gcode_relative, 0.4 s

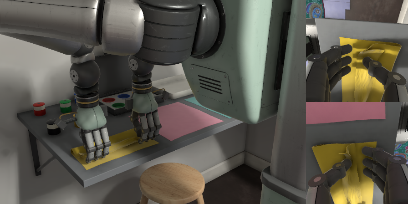R 391 54 26, 0 0 -100, -100 1 0, 20, tips 0 -19 145, 23 18 147, 0 18 147, -23 18 147. L 391 232 26, 0 -1 -100, 100 -1 0, 20, tips 0 20 145, 23 -18 147, 0 -18 147, -23 -18 147. Base. Camera -349 582 479, 74 -57 -35, -61 -79 -1

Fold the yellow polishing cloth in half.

T1 G91 G1 X-5.9 Y0.4 Z-0.6 A0.0 B0.0 C0.0 S20.2
T2 G91 G1 X-5.7 Y-0.2 Z0.5 A0.0 B0.0 C0.0 S19.8
